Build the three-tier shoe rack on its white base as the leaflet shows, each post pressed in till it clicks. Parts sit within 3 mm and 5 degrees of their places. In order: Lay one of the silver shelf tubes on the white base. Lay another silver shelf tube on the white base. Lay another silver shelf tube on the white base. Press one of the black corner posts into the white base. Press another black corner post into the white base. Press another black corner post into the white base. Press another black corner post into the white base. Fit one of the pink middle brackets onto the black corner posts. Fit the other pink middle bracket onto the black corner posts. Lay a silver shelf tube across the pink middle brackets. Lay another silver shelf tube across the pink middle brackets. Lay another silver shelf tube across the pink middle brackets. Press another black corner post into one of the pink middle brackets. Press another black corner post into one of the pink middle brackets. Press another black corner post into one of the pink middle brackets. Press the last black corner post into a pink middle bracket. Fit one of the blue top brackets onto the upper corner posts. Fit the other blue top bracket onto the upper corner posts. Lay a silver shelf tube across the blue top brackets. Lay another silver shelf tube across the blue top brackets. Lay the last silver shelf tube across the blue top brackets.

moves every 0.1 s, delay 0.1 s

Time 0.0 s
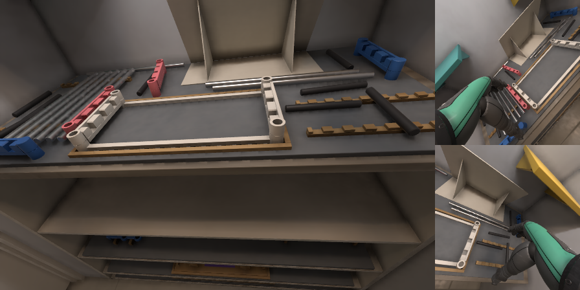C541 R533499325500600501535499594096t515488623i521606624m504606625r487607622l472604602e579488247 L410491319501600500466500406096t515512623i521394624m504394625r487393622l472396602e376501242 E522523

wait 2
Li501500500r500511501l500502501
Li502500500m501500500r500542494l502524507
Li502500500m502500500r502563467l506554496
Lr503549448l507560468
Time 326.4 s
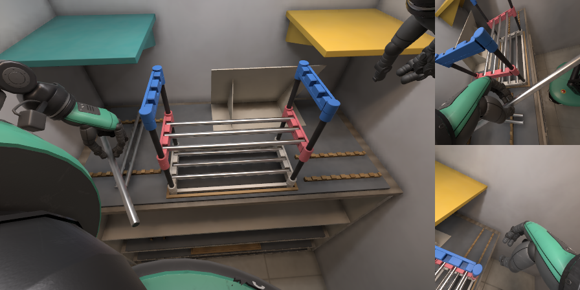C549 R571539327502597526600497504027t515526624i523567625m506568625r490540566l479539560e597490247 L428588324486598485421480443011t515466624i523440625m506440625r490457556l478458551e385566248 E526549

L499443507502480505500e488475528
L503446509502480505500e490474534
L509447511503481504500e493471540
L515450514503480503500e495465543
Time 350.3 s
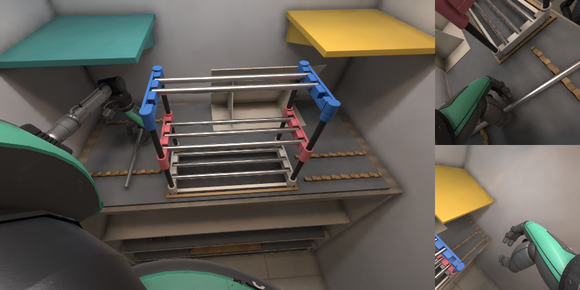C549 R571509327509600503594490533027t515526624i523567625m506568625r490540566l479539560e584476244 L415639380460591496409460491027t515474625i524432626m507432626r490460566l479461560e410569303 E526549

hold
R501500500
hold
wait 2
L498507500t500498499i500502499m500502499
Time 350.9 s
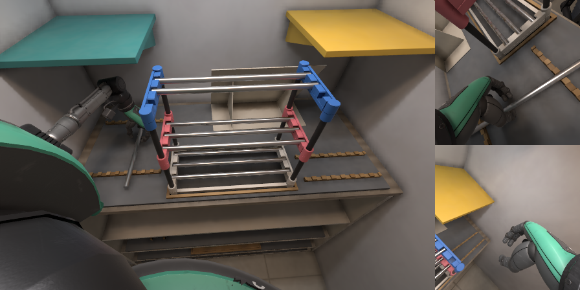C549 R571510327509600503594490533027t515526624i523567625m506568625r490540566l479539560e584477244 L415639380460591496409460491027t515474625i524432626m507432626r490460566l479461560e410569303 E526549

L495514500t500493498i500504499m500504498l500500499
L495518499t500498500i500502500m500503500l500499500
L496516500t500497500m500501500
L499510500t501493498i499503499m500503499r500499498l500499498
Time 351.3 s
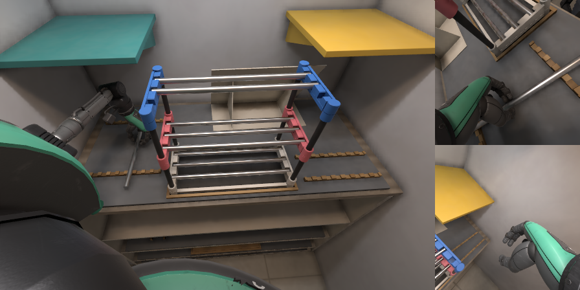C549 R571510327509600503594490533027t515526624i523567625m506568625r490540566l479539560e584477244 L414644380460591496409460491020t515470624i524435625m507435625r490460566l479461559e411570304 E526549

L500503500500500500500t500501500i500501500m499500500r500499500l500501500
Li500499501m500499501r500500501l500501501
Lt499505502
L500500500t500502501
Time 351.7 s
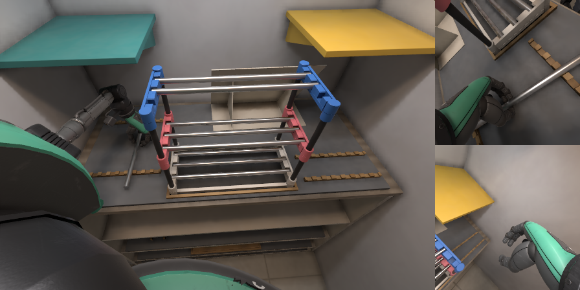C549 R571510327509600503594490533027t515526624i523567625m506568625r490540566l479539560e584477244 L413646380460591496409460491020t515470624i523436625m506435625r490460566l479461560e413571304 E526549

hold
hold
Lt500494500i500505500m500506500
hold
Lt500494500i500506500m500506500
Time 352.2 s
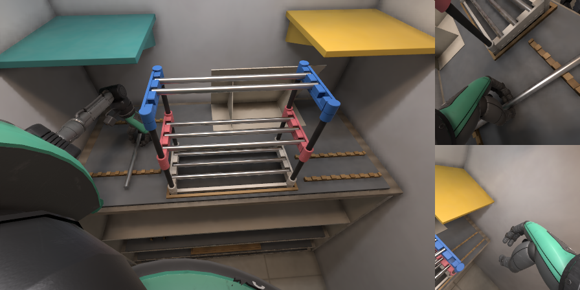C549 R571510327509600503594490533027t515526624i523567625m506568625r490540566l479539560e584477244 L413646380460591496409460491016t515469625i523438626m507438626r490460566l479461560e413571304 E526549

Lt500499499i500501499m500501499
Lt501493498i500503499m500503499r500500499l500500499
Lt501487496i499505498m499505497r500500497l501500497
Lt501484495i499507498m499507497
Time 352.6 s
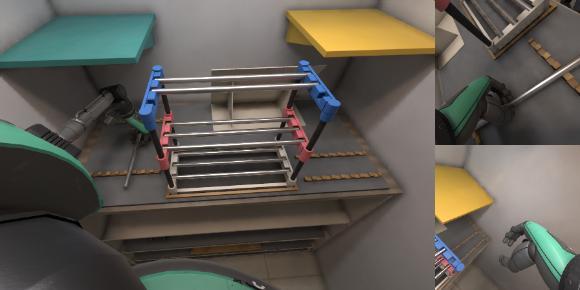C549 R571510327509600503594490533027t515526624i523567625m506568625r490540566l479539560e584477244 L413646380460591496409460491012t515468624i524440626m507440626r490460566l478461559e413571304 E526549

Li499508497r500500497l501499497
Lm500507497r500500497l501499497
hold
Lr500500497l500500498
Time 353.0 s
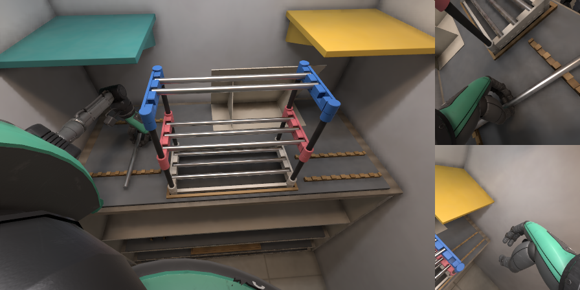C549 R571510327509600503594490533027t515526624i523567625m506568625r490540566l479539560e584477244 L413646380460591496409460491011t515466624i524441625m506441625r491460561l479460555e413571304 E526549

hold
Lr499500497l500500498
L500498500
L500491500
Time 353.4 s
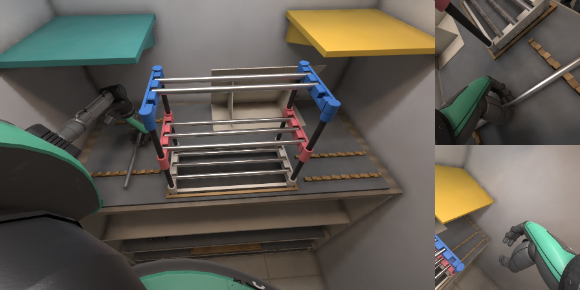C549 R571510327509600503594490533027t515526624i523567625m506568625r490540566l479539560e584477244 L413646380460591496409460491011t515466624i524441625m507441625r490460558l479460553e413571304 E526549

L500484500r500499499l500499499
L500481500
L499481497
L494482483502502499500t502486496r500499499l500499499e470494479
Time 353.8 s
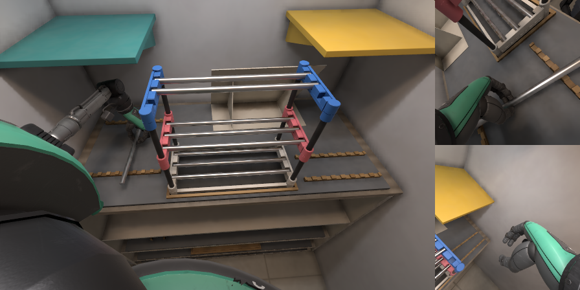C549 R571510327509600503594490533027t515526624i523567625m506568625r490540566l479539560e584477244 L413640380460591496409460491011t515467624i524441625m507440625r490459557l478459552e411570303 E526549

L490483467504504498500e453489461
L487484458506505497500e449485453
L488483457506505497500r500498499e462493452
L488483458505506497500e473501450
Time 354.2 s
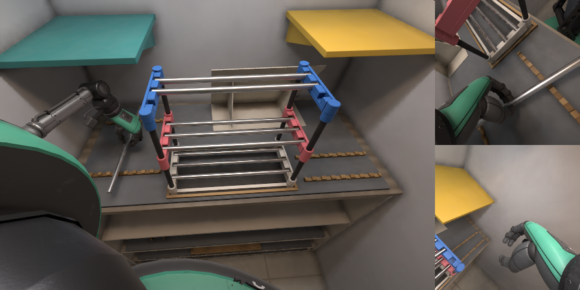C549 R571510327509600503594490533027t515526624i523567625m506568625r490540566l479539560e584477244 L410634370461592503408462493011t515467624i524441625m507441625r490459556l478458551e395566290 E526549

L487482456505506497500e479504447
L485481455506507497500e484505444
L485479454506507497500
L486476454506507497500
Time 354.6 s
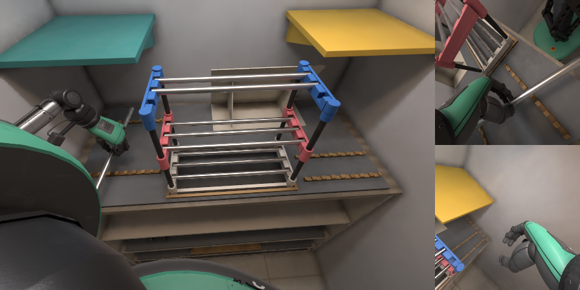C549 R571510327509600503594490533027t515526624i523567625m506568625r490540566l479539560e584477244 L405626351467593516406466499011t515467624i524441625m507441625r490457556l478458551e386567269 E526549

L488473456506507498500
L491470458505507499500
L496466461505507499500
L500463464504507499500
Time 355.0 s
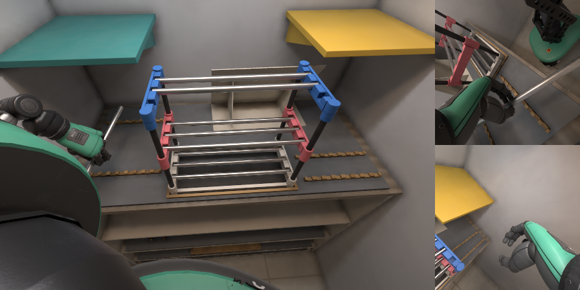C549 R571509327509600503594490533027t515526624i523567625m506568625r490540566l479539560e584477244 L401614334471592527405468506011t515467624i524441625m507441625r490457556l478458551e387569247 E526549

L503460467504507500500
L505457471503508500500
L508455475503508501500
L511453480502508501500
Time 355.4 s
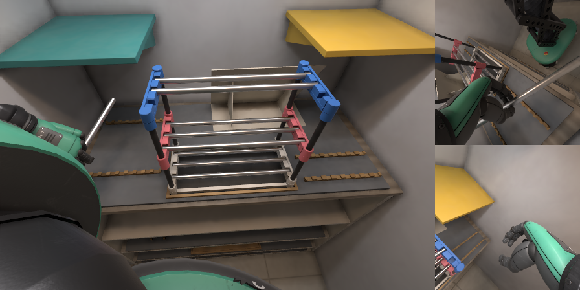C549 R571510327509600503594490533027t515526624i523567625m506568625r490540566l479539560e584477244 L403597322475590536406468514011t515467624i524441625m507441625r490457556l478458551e389569234 E526549

L514452484502509502500e494492504
L517452489501510503500e490490515
L521454494501512503500e487488524
L526456499501513503500t503485495i498507498e485485533
